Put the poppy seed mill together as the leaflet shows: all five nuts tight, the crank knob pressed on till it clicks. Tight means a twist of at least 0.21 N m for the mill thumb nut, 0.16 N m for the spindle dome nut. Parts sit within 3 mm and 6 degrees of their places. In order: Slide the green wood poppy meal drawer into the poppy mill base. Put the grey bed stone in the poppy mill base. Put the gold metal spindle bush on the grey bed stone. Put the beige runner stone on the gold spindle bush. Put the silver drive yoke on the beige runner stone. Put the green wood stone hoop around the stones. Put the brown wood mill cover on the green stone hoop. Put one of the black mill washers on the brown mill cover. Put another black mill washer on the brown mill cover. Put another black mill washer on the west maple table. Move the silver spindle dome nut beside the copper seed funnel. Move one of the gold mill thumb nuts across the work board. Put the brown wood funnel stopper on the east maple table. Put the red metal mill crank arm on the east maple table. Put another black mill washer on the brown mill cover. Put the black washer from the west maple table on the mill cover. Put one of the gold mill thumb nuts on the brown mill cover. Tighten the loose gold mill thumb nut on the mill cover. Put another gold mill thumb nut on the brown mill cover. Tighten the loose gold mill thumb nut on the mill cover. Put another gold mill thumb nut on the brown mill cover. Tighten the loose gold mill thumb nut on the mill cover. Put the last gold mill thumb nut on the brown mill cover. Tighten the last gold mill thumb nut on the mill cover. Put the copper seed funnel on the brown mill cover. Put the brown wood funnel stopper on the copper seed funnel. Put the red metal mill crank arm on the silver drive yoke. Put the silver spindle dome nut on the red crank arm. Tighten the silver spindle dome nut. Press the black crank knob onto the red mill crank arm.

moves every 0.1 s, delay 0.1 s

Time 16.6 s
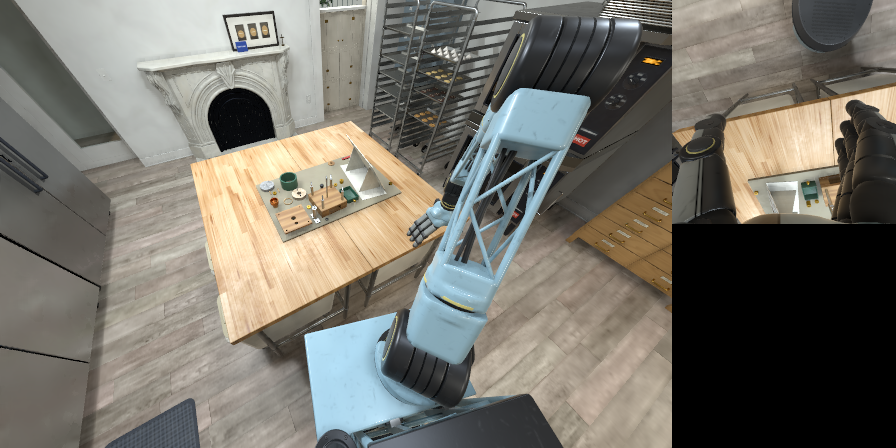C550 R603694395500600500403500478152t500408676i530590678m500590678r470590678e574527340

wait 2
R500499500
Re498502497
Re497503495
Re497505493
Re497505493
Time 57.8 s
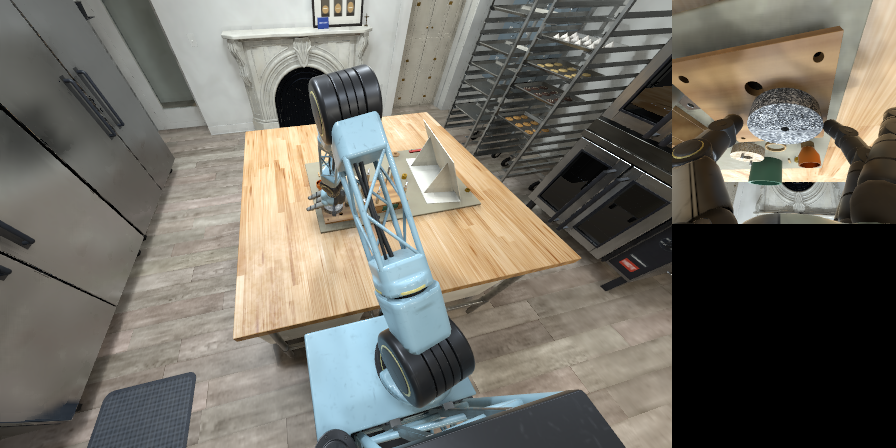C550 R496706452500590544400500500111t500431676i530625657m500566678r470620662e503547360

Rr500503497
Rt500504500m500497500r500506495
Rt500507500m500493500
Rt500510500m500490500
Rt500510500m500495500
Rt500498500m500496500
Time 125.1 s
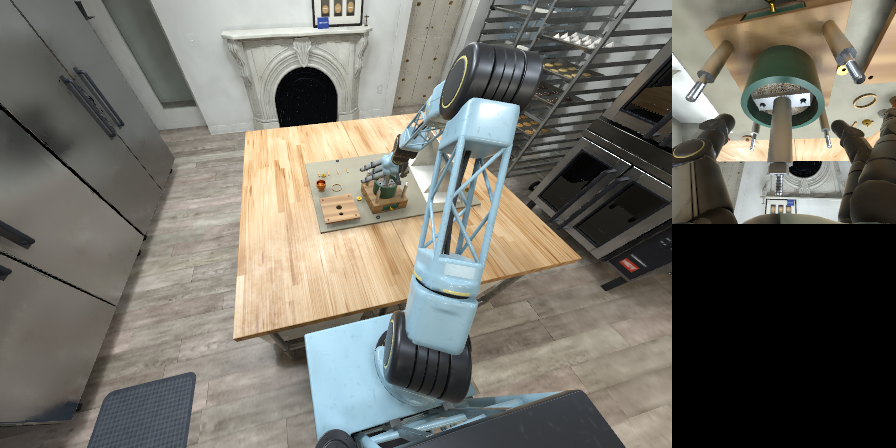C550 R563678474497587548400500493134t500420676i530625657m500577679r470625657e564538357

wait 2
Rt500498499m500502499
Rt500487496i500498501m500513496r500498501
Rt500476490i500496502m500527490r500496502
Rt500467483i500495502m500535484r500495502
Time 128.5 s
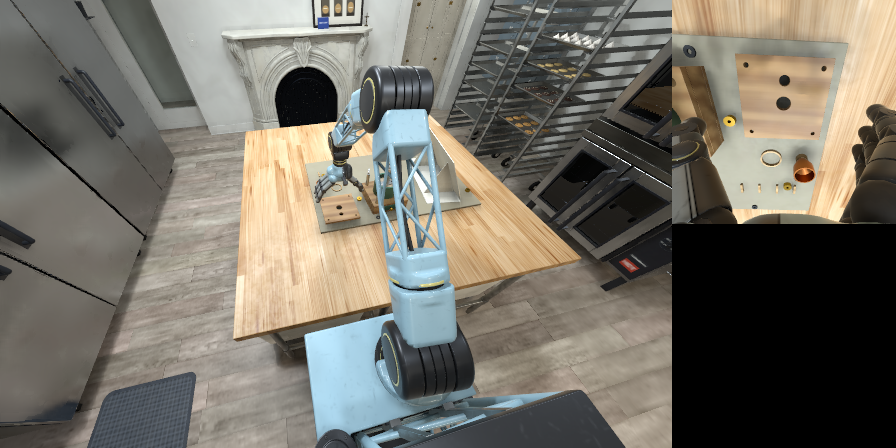C550 R504691453500600499402500478152t500388663i530610665m500609665r470610665e528547367

R500532500
R500518500
R501507500
hold
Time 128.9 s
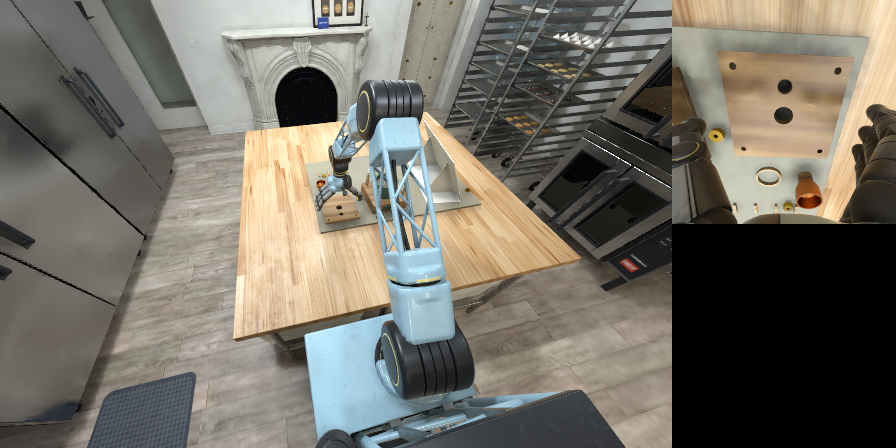C550 R504703453500600500402500478152t500388663i530610665m500609665r470610665e527555373

hold
hold
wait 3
R500509500
R500518500
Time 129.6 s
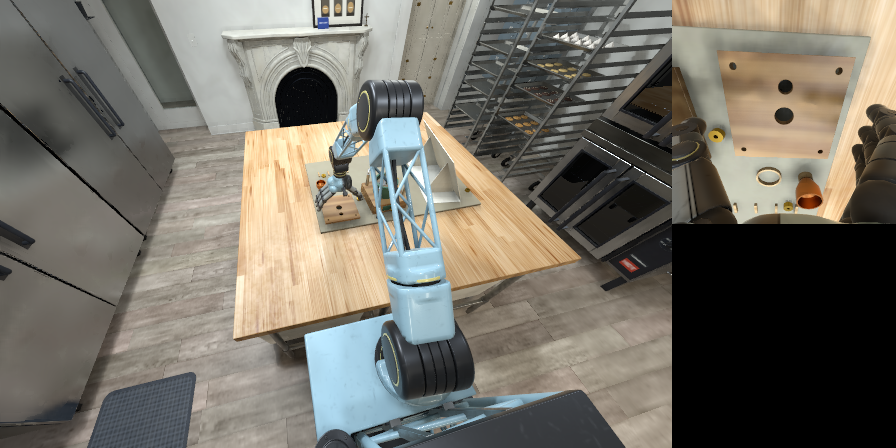C550 R504703453500600500402500478152t500388663i530610665m500609665r470610665e527555373

R500522500500499500500
R500520501
R500516500
R500511500
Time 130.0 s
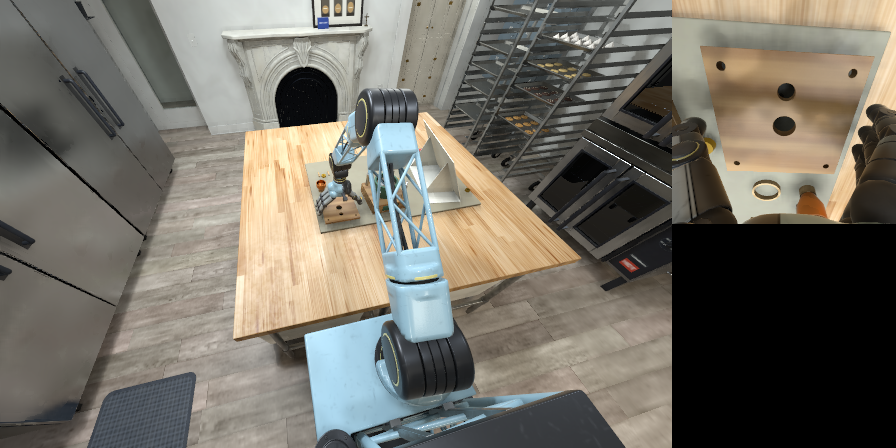C550 R504712454500600500403500477152t500388663i530610665m500609665r470610665e526560377

R500506499
hold
hold
hold
Rt500503503i500496503m500496503r500496503
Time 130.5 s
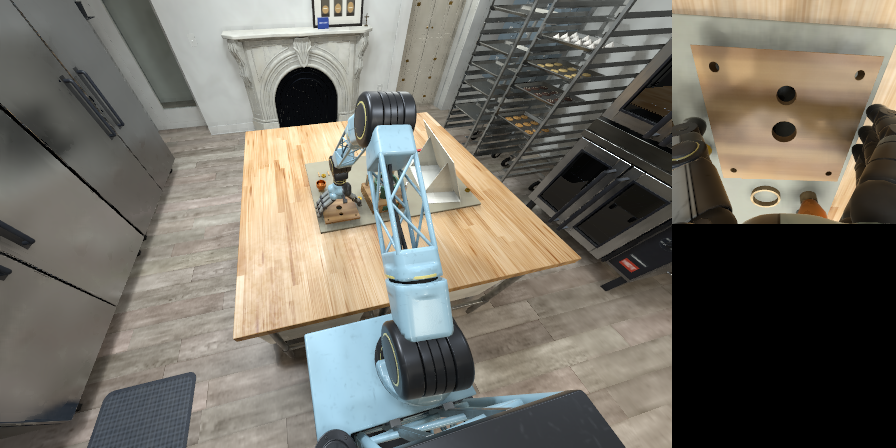C550 R504714453500600500403500477152t500388663i530610665m500609665r470610665e526562378

Rt500507506i500492506m500493506r500492506
Rt500510507i500490507m500490507r500489507
Rt500512508i500489508m500489508r500489508
Rt500508505i500495503m500493504r500495503
